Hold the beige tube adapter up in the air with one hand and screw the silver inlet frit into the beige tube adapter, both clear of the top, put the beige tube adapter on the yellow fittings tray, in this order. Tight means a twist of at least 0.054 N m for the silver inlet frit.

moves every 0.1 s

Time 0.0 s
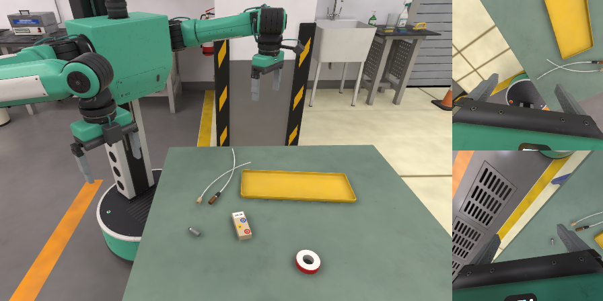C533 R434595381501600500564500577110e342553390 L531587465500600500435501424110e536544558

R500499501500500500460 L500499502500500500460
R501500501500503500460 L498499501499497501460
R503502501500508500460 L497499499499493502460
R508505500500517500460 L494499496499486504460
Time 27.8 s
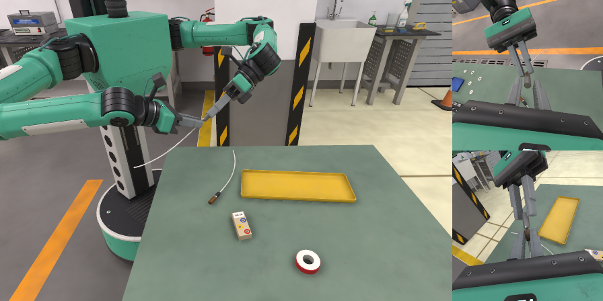C533 R480588423579542545550500413010e344570390 L486586426429559460480537591022e531552541

L499499502536469521500e496479498
L499499502537469522500
L500499501536470521500
L500499501524481514500
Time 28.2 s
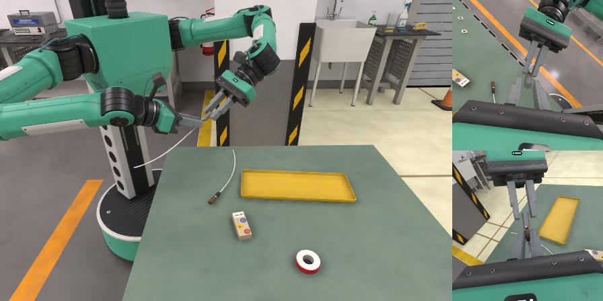C533 R480588423579542545550500413010e344571390 L486586426430559460438477575022e529542541

L500499502509493505500
L500499502
L500499502499500500487
hold
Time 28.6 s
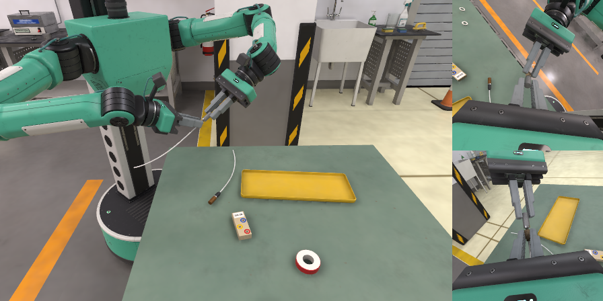C533 R480588423579542545550500413010e344571390 L486586426430559460437473572012e529541541

hold
hold
L499499501499501499500
L499499501487511492497
L499499501472523484497
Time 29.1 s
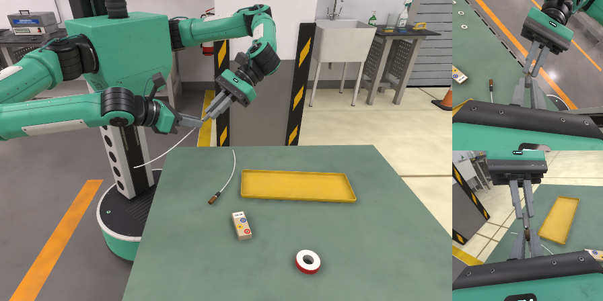C533 R480588423579542545550500413010e344571390 L486586426430559460441483579012e529542541

L500499502465529480497
L500499502463531478497
L500499502463531478497
L499499502463531479497
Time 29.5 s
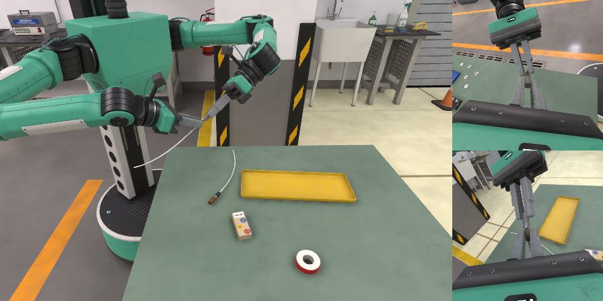C533 R480588423579542545550500413010e344571390 L486586426430559460487544589012e531551541

L499499502463531479505
L500499502464531479500
L500499502464531478500
L499500502463531478500e500516497
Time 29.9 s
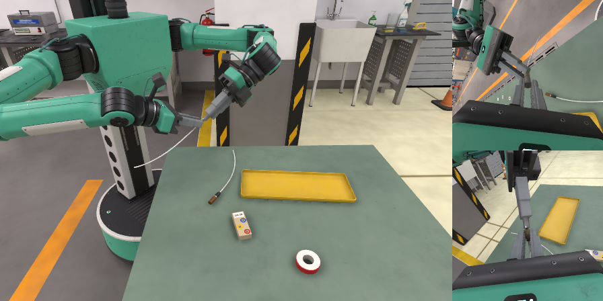C533 R480588424579542545550500413010e344571390 L486586426430559460535578552012e532560541

L499499502463531479500
L500499502464531478500
L500499502464531478500
L500500502463531479500
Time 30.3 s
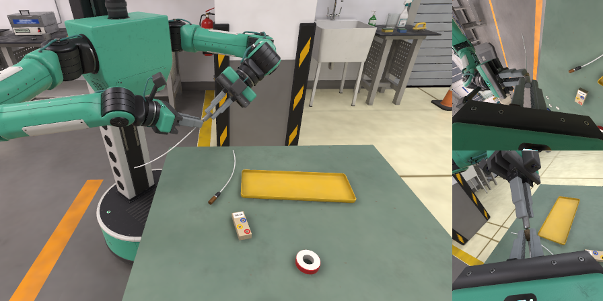C533 R480588424579542545550500413010e344571390 L486586426430559460570565473012e531567540

L500500501463531479500
L500499502463530478500
L499499502463530478500
L499499502463531478500
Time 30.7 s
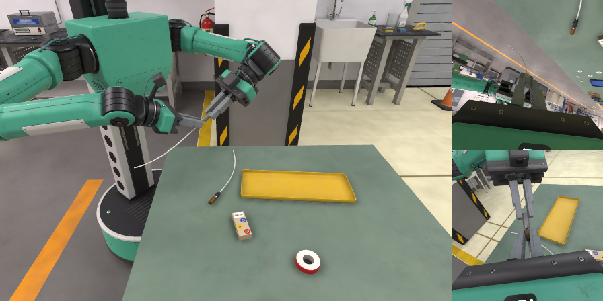C533 R480588424578543545550500413010e344571390 L486586426430559460556510418012e530574539

L500499501463531478500e496510495
L500500502464531478500
L500500502464531478500
L500499502464531479500
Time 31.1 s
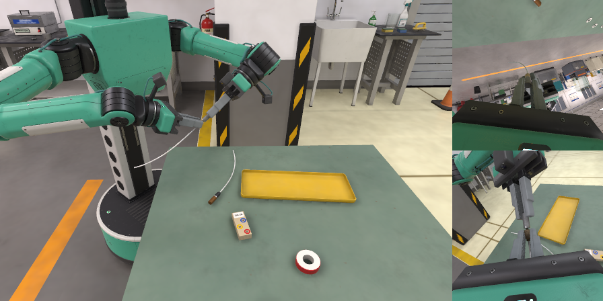C533 R480588423579543545549500413010e344571390 L486586426430559460506449414012e529579538

L500499502464531479500
L499499502463532478500
L499500502463531478500
L500500501465530478500
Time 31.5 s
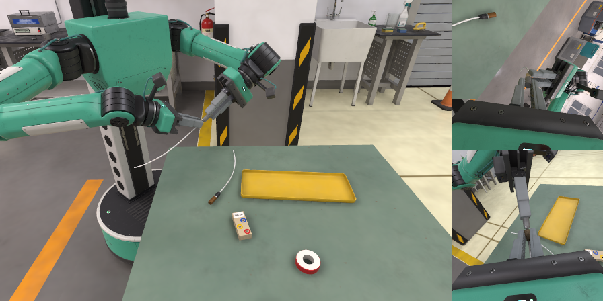C533 R480588423579542545550500413010e344571390 L486586426429558460453419465012e526584536

L500500502477520485500
L500499502491508494500
hold
hold
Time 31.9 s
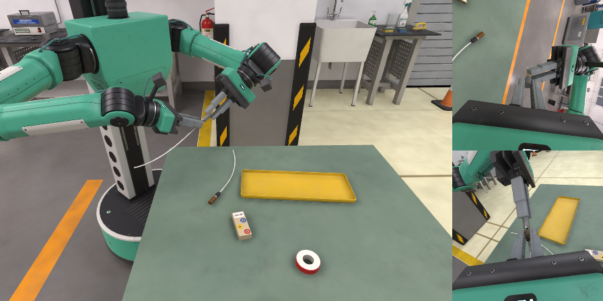C533 R480588423579542545550500413010e344571390 L486586426429559460439421492012e526586536

L499500501501500500510
hold
L500499502
L500498502
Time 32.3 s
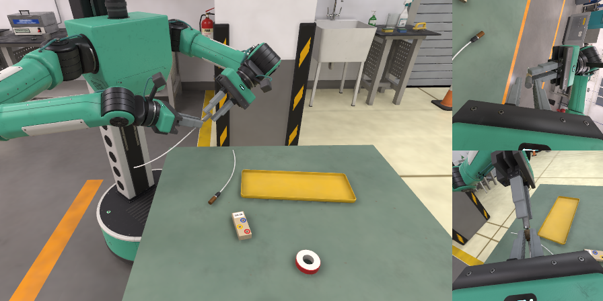C533 R480588423579542545550500413010e344571390 L486586426429559461439421492022e526585535

L500498502500499500500
L500499501512489507500
L500499501528477516500
L499499501535471521500
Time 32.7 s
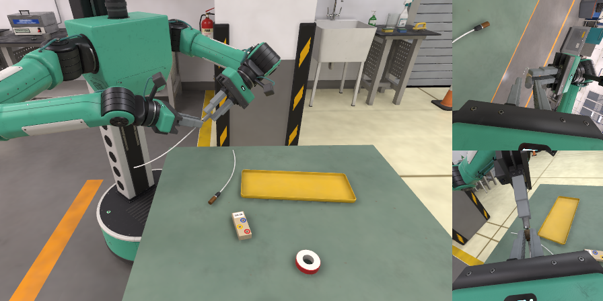C533 R480588423579542545550500413010e344571390 L486586426430559461452420465022e526584536

L499499502536469522500e505488503
L500499502536469521500
L501498502536469521500
L500499502537469522500
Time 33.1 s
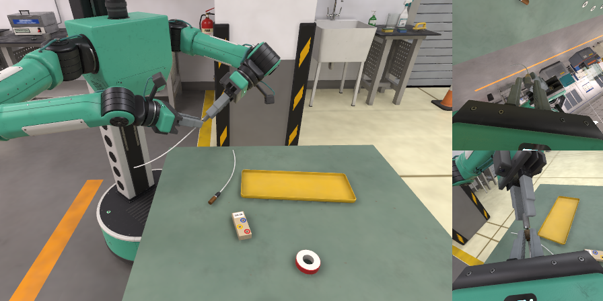C533 R480588423579542545550500413010e344571390 L486586426430559460505448415022e529579538

L499499501537469522500
L499499501536469522500
L500498502536469521500
L501499502536470521500
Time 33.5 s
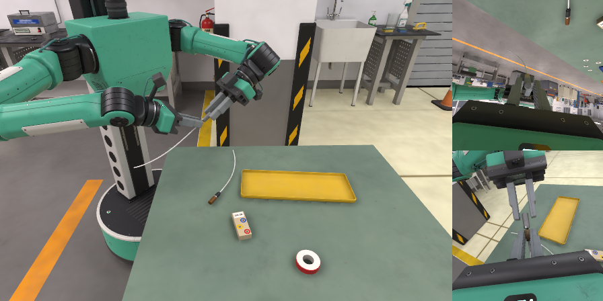C533 R480588423579542545550500413010e344571390 L486586426430559460555510417022e530574539

L500499502536470522500
L500499502537469522500
L500499501537469521500
L499498501536469521500
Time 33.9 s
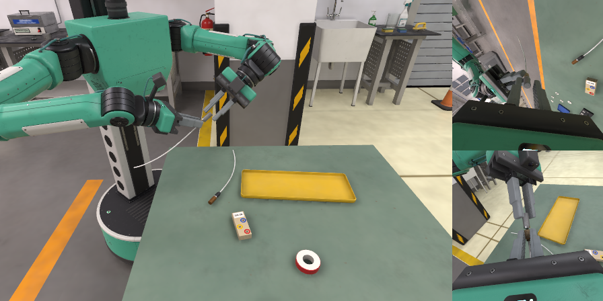C533 R480588423579542545550500413010e344571390 L486586426430559460571560463022e531568540

Re502502500 L499498502536469522500e501483501
L500499502537469522500
L500499502537469521500
L500500502537469521500
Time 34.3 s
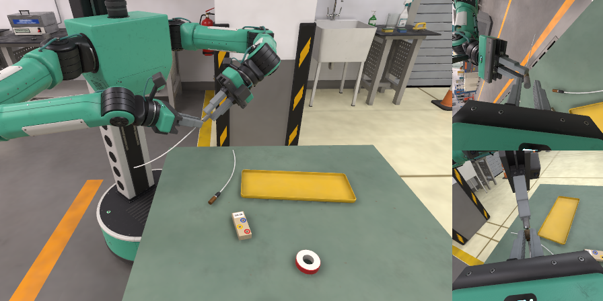C533 R480588423579542545550500413010e344571390 L486586426430559460542579544022e532560541

L500499501536470521500
L500498501536470522500
L500498501537469522500
L500499502537469521500
